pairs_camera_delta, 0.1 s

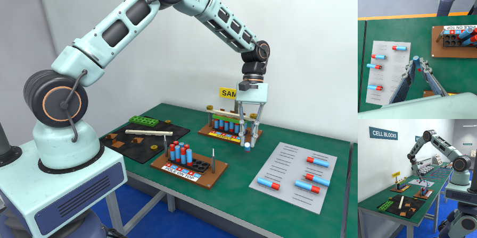R 222 68 791, -7 100 5, -95 -8 31, 16. Base. Camera 1300, -6 -90 -44

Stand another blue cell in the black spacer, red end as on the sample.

position x=-33 y=-7 z=+10 rotation rx=-8.2 ry=+11.7 rz=+10.6 grip=-16 | base forward=+0 left=+0 turn_left=+0.0
